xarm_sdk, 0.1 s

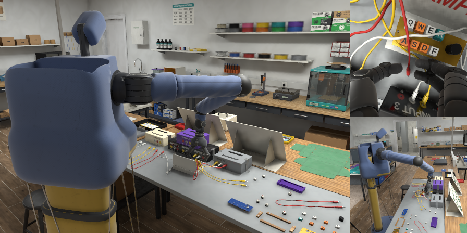R 620 -442 37, -20 4 -98, 18 98 0, 26, tips 0 -25 159, 15 23 160, -15 24 160. Base. Camera -1071 -642 890, 93 19 -30, 20 -98 -1
arm.set_servo_cartesian([620.1, -442.0, 37.3, 180.0, -11.7, 169.5])
arm.set_gripper_position(146)
arm.move_thumb(0.0, -25.1, 158.6)
arm.move_index(15.2, 23.4, 160.1)
arm.move_middle(-15.2, 23.7, 160.5)
base.move(0.0, 0.0, 0.0)

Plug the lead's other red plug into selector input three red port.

arm.set_servo_cartesian([619.7, -442.3, 34.2, 179.9, -11.7, 169.5])
arm.move_index(15.2, 22.9, 160.1)
arm.move_middle(-15.2, 23.7, 160.4)
